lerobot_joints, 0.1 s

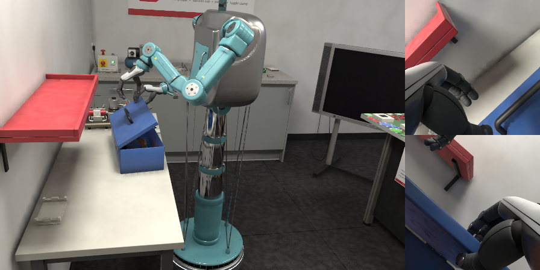R joints -21 17 -28 116 -61 -30 69, 378 -138 226, 64 5 -76, 76 6 65, 23, tips 15 28 124, 22 66 126, 4 66 125. L joints 36 11 -46 109 10 -101 46, 448 53 320, -5 1 -100, -100 5 5, 44, tips 15 -18 124, 21 -76 125, 4 -76 125. Torso joints 579. Base. Camera 650 1617 768, -31 -87 -37, -95 31 6
{"right_j1.pos": -21.2, "right_j2.pos": 16.9, "right_j3.pos": -28.0, "right_j4.pos": 116.3, "right_j5.pos": -61.4, "right_j6.pos": -29.9, "right_j7.pos": 68.6, "right_grip.pos": 24, "right_thumb_x.pos": 15.0, "right_thumb_y.pos": 27.8, "right_thumb_z.pos": 124.4, "right_index_x.pos": 21.5, "right_index_y.pos": 65.9, "right_index_z.pos": 125.5, "right_middle_x.pos": 4.0, "right_middle_y.pos": 65.8, "right_middle_z.pos": 125.1, "left_j1.pos": 36.3, "left_j2.pos": 10.6, "left_j3.pos": -46.0, "left_j4.pos": 108.7, "left_j5.pos": 9.5, "left_j6.pos": -100.9, "left_j7.pos": 45.9, "left_grip.pos": 45, "left_thumb_x.pos": 15.2, "left_thumb_y.pos": -17.6, "left_thumb_z.pos": 124.1, "left_index_x.pos": 21.0, "left_index_y.pos": -76.2, "left_index_z.pos": 125.3, "left_middle_x.pos": 4.0, "left_middle_y.pos": -76.0, "left_middle_z.pos": 125.1, "t1.pos": 579.0, "forward.pos": 0.0, "left.pos": 0.0, "turn_left.pos": 0.0}

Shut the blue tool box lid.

{"right_j1.pos": -21.8, "right_j2.pos": 16.4, "right_j3.pos": -27.5, "right_j4.pos": 116.0, "right_j5.pos": -63.5, "right_j6.pos": -28.9, "right_j7.pos": 70.1, "right_grip.pos": 21, "right_thumb_x.pos": 15.3, "right_thumb_y.pos": 30.7, "right_thumb_z.pos": 123.9, "right_index_x.pos": 21.7, "right_index_y.pos": 65.1, "right_index_z.pos": 125.0, "right_middle_x.pos": 4.0, "right_middle_y.pos": 65.6, "right_middle_z.pos": 125.0, "left_j1.pos": 37.0, "left_j2.pos": 10.9, "left_j3.pos": -46.7, "left_j4.pos": 108.0, "left_j5.pos": 10.4, "left_j6.pos": -100.4, "left_j7.pos": 46.5, "left_grip.pos": 46, "left_thumb_x.pos": 15.4, "left_thumb_y.pos": -17.2, "left_thumb_z.pos": 124.0, "left_index_x.pos": 20.9, "left_index_y.pos": -76.4, "left_index_z.pos": 125.3, "left_middle_x.pos": 4.0, "left_middle_y.pos": -75.5, "left_middle_z.pos": 124.8, "t1.pos": 577.7, "forward.pos": 0.0, "left.pos": 0.0, "turn_left.pos": 0.0}
